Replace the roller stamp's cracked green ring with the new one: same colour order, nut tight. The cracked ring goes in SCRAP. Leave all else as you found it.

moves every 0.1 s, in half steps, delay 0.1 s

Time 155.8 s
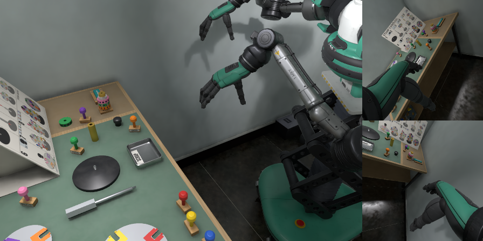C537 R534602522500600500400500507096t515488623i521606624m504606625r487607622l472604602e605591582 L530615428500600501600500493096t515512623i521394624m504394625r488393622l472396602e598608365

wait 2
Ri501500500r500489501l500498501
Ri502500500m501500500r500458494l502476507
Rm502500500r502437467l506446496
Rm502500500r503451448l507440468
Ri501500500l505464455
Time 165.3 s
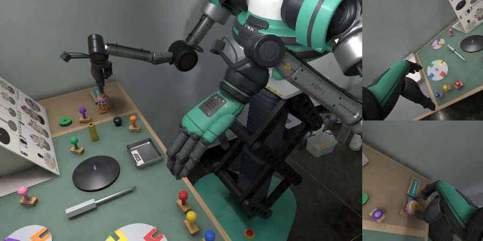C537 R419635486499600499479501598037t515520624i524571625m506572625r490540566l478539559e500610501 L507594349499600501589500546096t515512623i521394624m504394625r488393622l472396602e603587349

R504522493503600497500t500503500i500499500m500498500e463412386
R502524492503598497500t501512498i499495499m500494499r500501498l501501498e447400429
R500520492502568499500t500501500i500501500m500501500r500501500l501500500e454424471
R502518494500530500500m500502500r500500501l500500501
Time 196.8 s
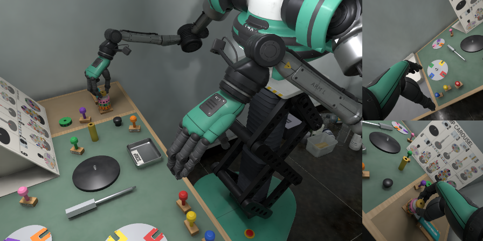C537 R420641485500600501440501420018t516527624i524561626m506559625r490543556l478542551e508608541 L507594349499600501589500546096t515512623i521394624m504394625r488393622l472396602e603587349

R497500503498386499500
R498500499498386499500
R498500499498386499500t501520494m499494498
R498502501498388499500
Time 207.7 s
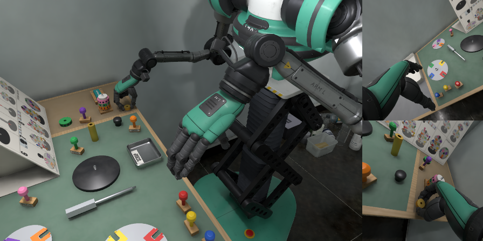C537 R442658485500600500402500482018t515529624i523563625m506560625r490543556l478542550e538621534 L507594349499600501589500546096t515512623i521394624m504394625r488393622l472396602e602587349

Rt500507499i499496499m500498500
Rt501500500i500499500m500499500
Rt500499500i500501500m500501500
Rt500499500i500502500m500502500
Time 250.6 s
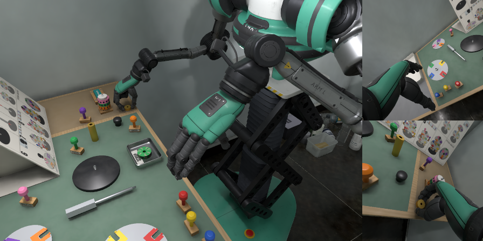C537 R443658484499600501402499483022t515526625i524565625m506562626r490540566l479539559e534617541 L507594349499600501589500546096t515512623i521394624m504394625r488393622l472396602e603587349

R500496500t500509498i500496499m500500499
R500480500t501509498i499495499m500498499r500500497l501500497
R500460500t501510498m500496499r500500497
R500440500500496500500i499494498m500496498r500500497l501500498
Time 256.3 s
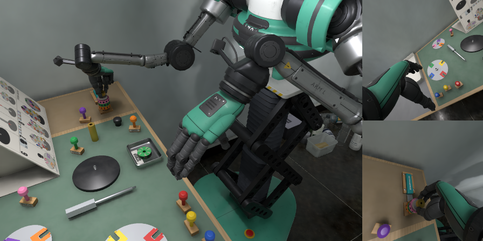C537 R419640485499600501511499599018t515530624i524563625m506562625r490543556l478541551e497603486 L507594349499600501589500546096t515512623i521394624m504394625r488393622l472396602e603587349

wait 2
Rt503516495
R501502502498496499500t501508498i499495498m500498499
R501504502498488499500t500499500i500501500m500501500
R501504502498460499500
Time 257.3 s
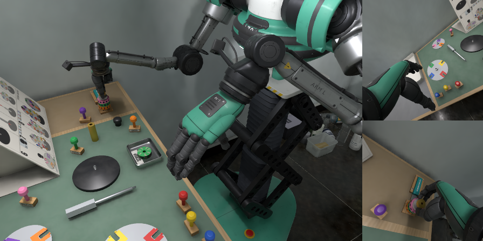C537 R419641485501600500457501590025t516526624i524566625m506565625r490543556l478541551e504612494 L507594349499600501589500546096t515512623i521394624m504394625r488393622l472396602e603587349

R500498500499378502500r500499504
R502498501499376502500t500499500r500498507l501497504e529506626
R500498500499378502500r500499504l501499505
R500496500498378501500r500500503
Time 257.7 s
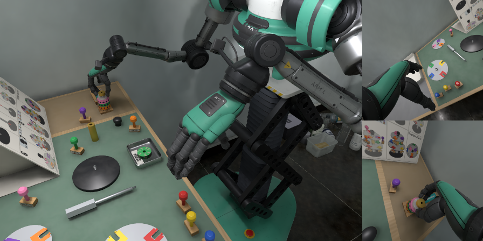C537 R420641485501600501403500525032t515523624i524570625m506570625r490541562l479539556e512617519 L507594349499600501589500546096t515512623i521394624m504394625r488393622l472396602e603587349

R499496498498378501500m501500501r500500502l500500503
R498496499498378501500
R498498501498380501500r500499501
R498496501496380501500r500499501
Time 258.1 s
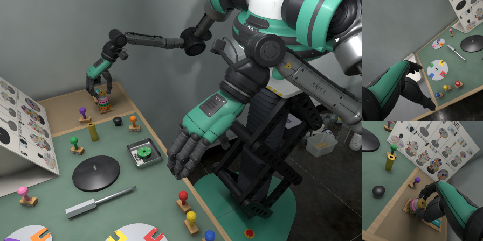C537 R420641485501600502413501451032t515523624i524570625m506570626r490541564l479539559e511611538 L507594349499600501589500546096t515512623i521394624m504394625r488393622l472396602e603587349

R498496501496380499500r500499501e433454496
R496496501496378499500
R497498497496378499500r500500501
R496498499498378501500
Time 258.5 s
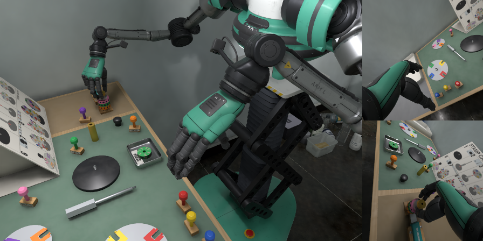C537 R420642485500600501491501400032t515523624i524570625m507570626r490540565l479539559e498601539 L507594349499600501589500546096t515512623i521394624m504394625r488393622l472396602e603587349

R498498499498380501500
R498498499500390500500
R499496498500404500500
R501496498500440500500
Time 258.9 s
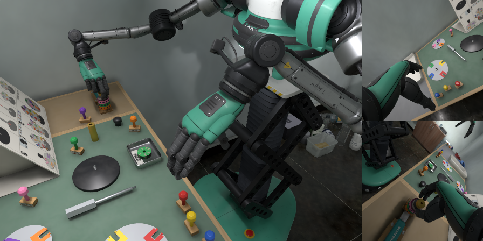C537 R419642485500600500566500425032t515523624i524570625m507570626r490540566l479539559e481588523 L507594349499600501589500546096t515512623i521394624m504394625r488393622l472396602e603587349

hold
hold
R499498502
hold
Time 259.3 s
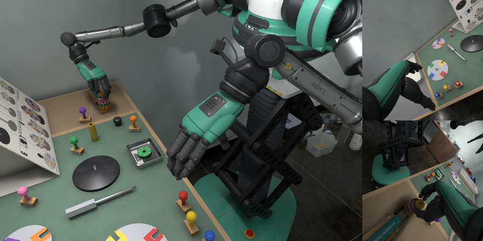C537 R419641485500600500579500438032t515523624i524570625m507570626r490540566l479539559e476582515 L507594349499600501589500546096t515512623i521394624m504394625r488393622l472396602e603587349

hold
hold
R500498500
R500498500
hold
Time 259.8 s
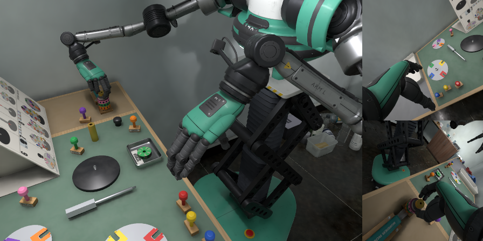C537 R419641485500600500579500438032t515523624i524570625m507570626r490540566l479539559e476582515 L507594349499600501589500546096t515512623i521394624m504394625r488393622l472396602e603587349

hold
Rt500503500i499497500m500496500
Rt500505500i499495500m500494500
R501500502t500505500i500495500m500494500
Rt500502500i500495500m500494500
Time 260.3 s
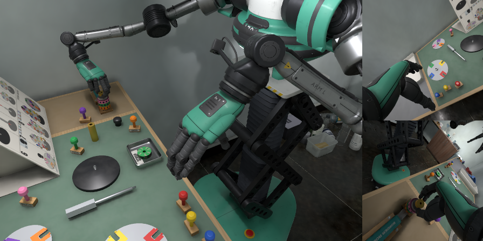C537 R419641485500600500579500438025t515526625i523566625m507565626r490540566l479539559e476581515 L507594349499600501589500546096t515512623i521394624m504394625r488393622l472396602e603587349

R501498502500502500500t500499500i500495500m500494500
R502498501500506500500i500500499m500494500
R499500502500510500500t501507498i500498499m500498498
R499502502500516500500t501516496i499495498m499496497r500500498l500501498
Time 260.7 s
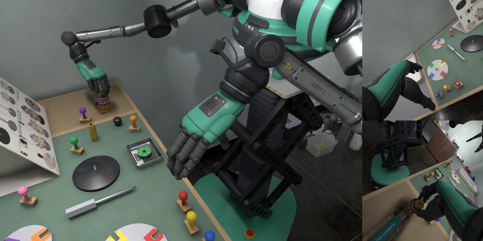C537 R419641485500600500577500436022t515525625i524563625m507560626r490540566l479539559e477582516 L507594349499600501589500546096t515512623i521394624m504394625r488393622l472396602e603587349

R499502502500528500500t502517496i499493499m499495497r500500497l501500497
R502500501500540500500i499493498r500500497l501501497
R502500501500560500500t503515496i499492498m500494497r500500497l501501497
R502500501500580500500t503516495i498491497m500493497r500500497
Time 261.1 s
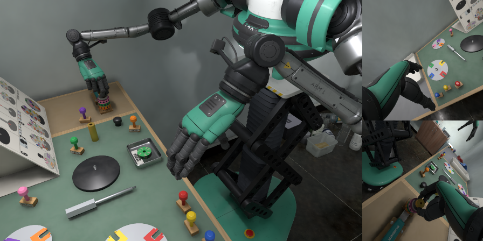C537 R419641485500600500560500420018t514529624i524563625m506560625r490540563l479540556e480587522 L507594349499600501589500546096t515512623i521394624m504394625r488393622l472396602e603587349

R501500502501598498500t504519494i498491497m500492497r500500497l500500498e566554583
R502500501499608498500t504520494i498490497r500500497l500500498
R502500501498612499500l500500498
R504500501500614500500t505519494r500501497l500501498
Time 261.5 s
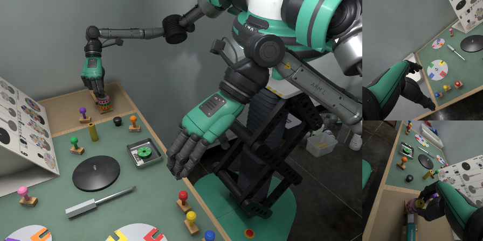C537 R419641485501600500494501400017t513529624i524562625m506560625r490540559l479540553e492597537 L507594349499600501589500546096t515512623i521394624m504394625r488393622l472396602e603587349

R502500501500616500500e571534536
R502500499500614500500
R502500499500614500500r499501499l500501499e548542482
R502502499500614500500
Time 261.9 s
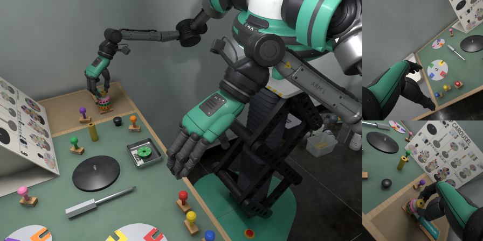C537 R420641486501600500423500436017t513529624i524562625m506560625r490541557l478541552e506604545 L507594349499600501589500546096t515512623i521394624m504394625r488393622l472396602e603587349

R502502499500616500500
R501502498502616499500t506519494r500502499
R501502498502616499500
R501502498502614499500
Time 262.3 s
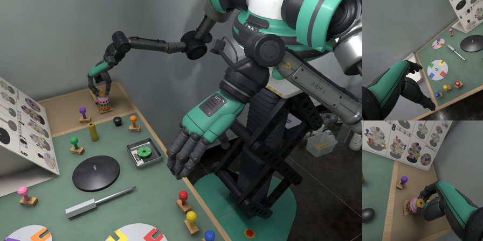C537 R419641486500600499401500512017t514529624i524563625m507560625r490543556l478542551e512613533 L507594349499600501589500546096t515512623i521394624m504394625r488393622l472396602e603587349

R503500497503614497500
R501502496501614496500
R501502496501614496500
R501502496503612497500
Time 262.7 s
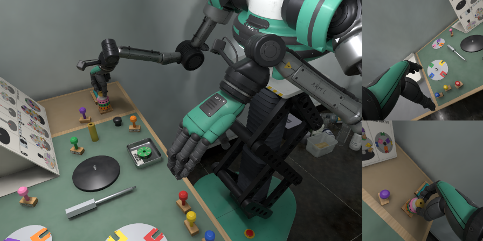C537 R419641486499600498440501580017t515529624i524563625m507559625r490543556l478542551e507615512 L507594349499600501589500546096t515512623i521394624m504394625r488393622l472396602e603587349

R499500498503606497500e452450397
R499502498501592496500e465444395
R501502496501556496500
Re495480467
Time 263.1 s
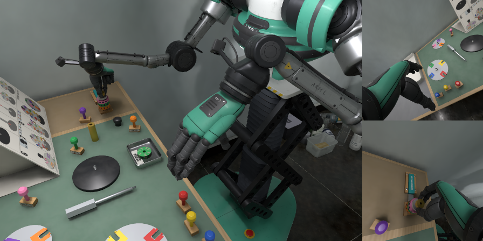C537 R419641486499600499506501600017t515529624i524562625m506559625r490543556l478542551e498606490 L507594349499600501589500546096t515512623i521394624m504394625r488393622l472396602e603587349

hold
hold
R501502498500496500500t503515496i499492497m499496498
R499502498500488500500t501505499i500497499m500499499
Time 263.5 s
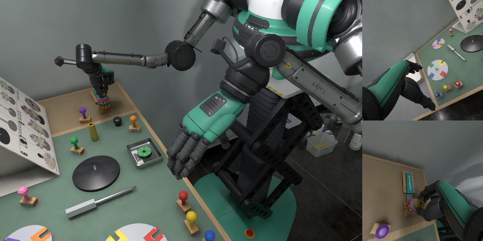C537 R419641486500600500510500600017t515529624i524563625m506559625r490543556l478542551e497604486 L507594349499600501589500546096t515512623i521394624m504394625r488393622l472396602e603587349

R500502500500462500500t500499500i500501500m500501500
R500502500500432500500t500499500
R500502500500404500500t500498500i500502500m500502500
R500500500499386502500t500498500i500502500m500503500e557556586
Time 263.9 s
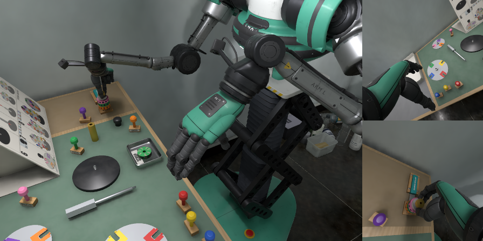C537 R419641485500600500476500597021t516526624i524565625m506560625r490543556l478542551e502609490 L507594349499600501589500546096t515512623i521394624m504394625r488393622l472396602e603587349

R500498500501378502500t499495500i500504500m500508500r500499501l500499501e543542628
R502498501501378502500t500497500i499504500m500510500r500499502l500500503e532524638
R502498499500378500500t500499500m500507500r500498506l501498505
R501498498498378499500t500501500i500501500m500502501r500499504l500499503
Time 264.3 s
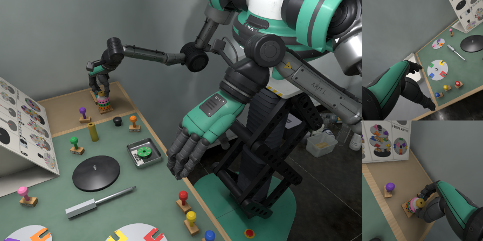C537 R420641485500600501411500546032t515523624i524569625m506569625r490542558l478541553e511617513 L507594349499600501589500546096t515512623i521394624m504394625r488393622l472396602e603587349

R499496498498376501500r500497504l501498504e506478607
R498496499498378501500r500498504l501499504
R499496502498378501500l501499503
R499498502498378501500l500500502
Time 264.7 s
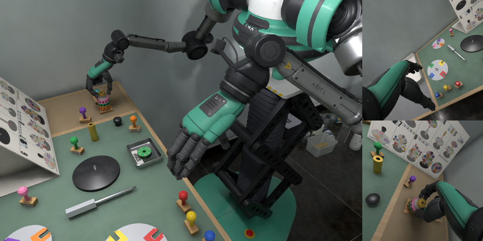C537 R420641485501600501408501461031t515524624i524570625m506570626r490539564l479539558e513614534 L507594349499600501589500546096t515512623i521394624m504394625r488393622l472396602e603587349

R498496501498378501500r500501501e445452526
R496496499498378501500r500501501
R496496499496378499500r500501501
R496498499498378499500
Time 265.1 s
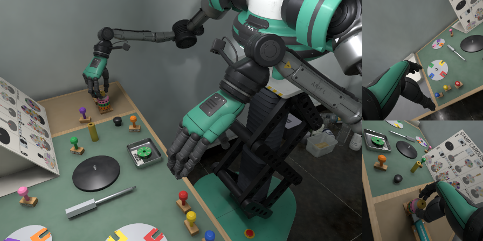C537 R420642485500600501470501405031t515524624i524570625m506570626r490540565l478539560e502604541 L507594349499600501589500546096t515512623i521394624m504394625r488393622l472396602e603587349

R498498499498378499500
R499498498498380499500
R499498498498388499500
R499496498500404500500
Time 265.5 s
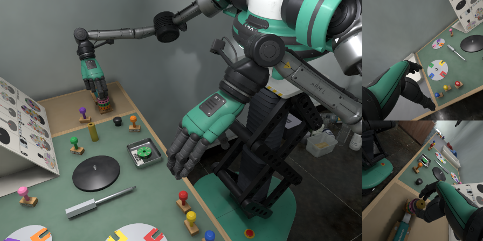C537 R419642485500600500553500415031t515524624i524570625m506570626r490540566l478539560e484592528 L507594349499600501589500546096t515512623i521394624m504394625r488393622l472396602e603587349

R500496500500442500500
R502496501500478500500
R501500502502496501500
hold
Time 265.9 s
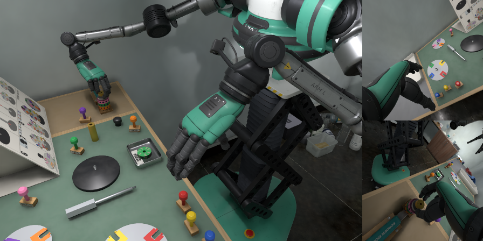C537 R419641485500600499579500439031t515524624i524570625m506570626r490540566l478539560e476582516 L507594349499600501589500546096t515512623i521394624m504394625r488393622l472396602e603587349

hold
Rt500503500i500497500m500496500
R500498500501502498500t500505500i500495500m500494500
Rt500505500i500495500m500494500
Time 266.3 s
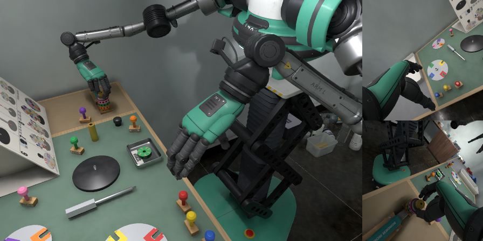C537 R419641485500600500579500439028t515525624i524568625m506567626r490540566l478539560e476582515 L507594349499600501589500546096t515512623i521394624m504394625r488393622l472396602e603587349

R500498500500502500500t500499500i500495500m500494500
R502500501500504500500t500499500i500495500m500494500
R502500501500506500500t500499500i500499500m500494500
R499500502500510500500t500505499i499498499m500498498
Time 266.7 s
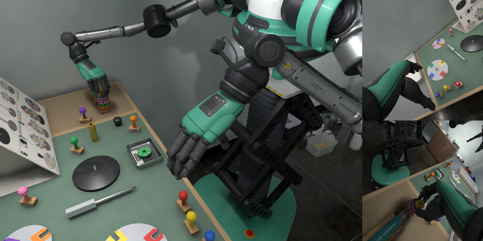C537 R419641485501600500577500437022t515525625i524563626m506560626r490540566l478539560e476582516 L507594349499600501589500546096t515512623i521394624m504394625r488393622l472396602e603587349

R499500502500516500500t501514497i499495498m500496497r500500498l501500498
R499502502500526500500t501517496i499493498m500494497r500500497
R500500500500540500500t502514496r500500497l501500497
R502500501500562500500t503515496i499493498m499492497r500500497
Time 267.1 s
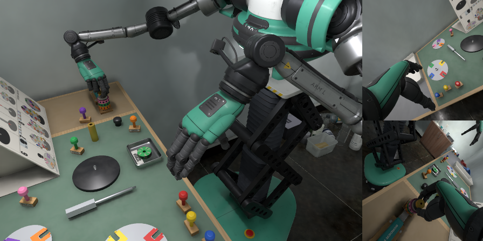C537 R419641485500600500567500426018t514528624i524562625m507560625r490540564l479539558e478585519 L507594349499600501589500546096t515512623i521394624m504394625r488393622l472396602e603587349

R502500501500580500500t503516495i499492497m499491496r500500497l501500497
R501498502500596500500t504519495i498491498m499491496r500500497
R501498502500608500500t504520494i498491497m500490496r500500497l500500498
R503498503498614499500i498490497r500501497l500500498
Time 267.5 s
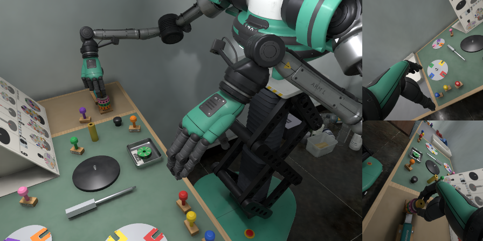C537 R419641485500600501514501401018t514528624i524562625m506560625r490540560l479539555e488595532 L507594349499600501589500546096t515512623i521394624m504394625r488393622l472396602e603587349

R502500501498614499500l500501498
R502500501500614500500m499491496
R502500499500614500500r499501499l500501499
R502500499500614500500
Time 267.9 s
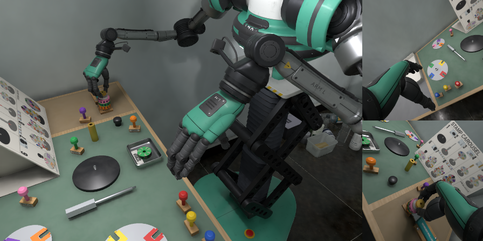C537 R420641486501600500437500422018t514528624i524562625m506559625r490541558l479540552e504603544 L507594349499600501589500546096t515512623i521394624m504394625r488393622l472396602e603587349

R501500498500614500500e535546456
R501500498502616501500t505520494r500501499l500501499
R502502499502616499500
R502502499501616498500
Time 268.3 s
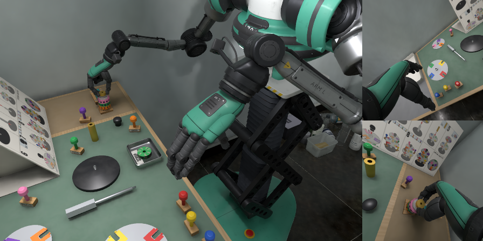C537 R420641486500600499400500492018t514528624i524562625m506559625r490542557l478541552e512612537 L507594349499600501589500546096t515512623i521394624m504394625r488393622l472396602e603587349

R502502499501614498500
R501502496503614497500
R501502496503614497500
R501502496503614497500
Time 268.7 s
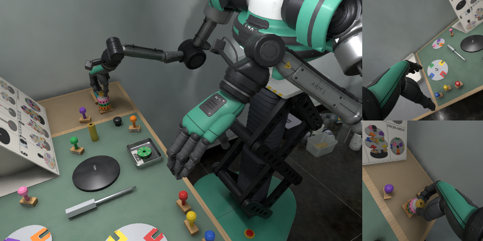C537 R419641486499600499426500567018t515528624i524562625m506559625r490542556l478541551e509616517 L507594349499600501589500546096t515512623i521394624m504394625r488393622l472396602e603587349

R501502496501612496500
R501500496501606496500
R501500496501592496500e462442398
R501502496503556497500
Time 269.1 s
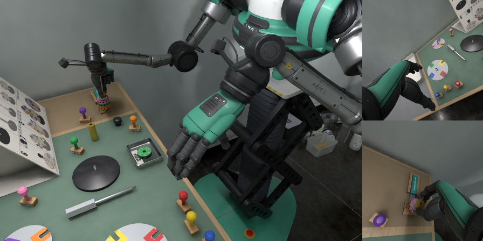C537 R419641486499600499494501600018t515528624i524562625m506559625r490542556l478541551e500609496 L507594349499600501589500546096t515512623i521394624m504394625r488393622l472396602e603587349

Re496480463
hold
hold
R501502498501496498500t502516496i499492498m500494498
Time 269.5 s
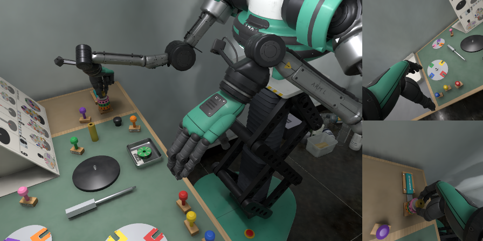C537 R419641486499600500510500599018t515528624i524562625m506559625r490542556l478541551e497604486 L507594349499600501589500546096t515512623i521394624m504394625r488393622l472396602e603587349

R501502498500488500500t501505499i500497499m500498499
R501502498500462500500t500499500i500501500m500501500
R500502500500430500500t500499500m500501500
R502502501500402500500t499498500i499501500m500502500
